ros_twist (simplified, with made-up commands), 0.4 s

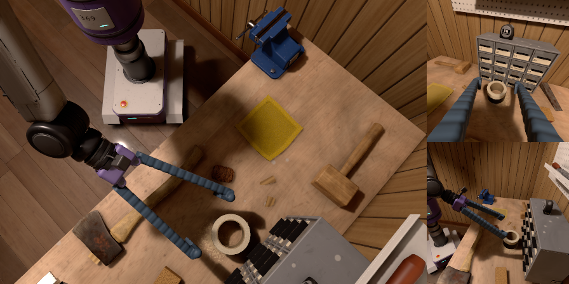R 871 433 177, 44 68 -58, 84 -54 1, 134. Camera 849 446 942, -24 0 -97, 1 100 -1

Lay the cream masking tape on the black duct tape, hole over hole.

twist: {linear: {x: -0.027, y: -0.043, z: 0.048}, angular: {x: 0.00, y: 0.00, z: 0.00}}
gripper: {position: 0.134}
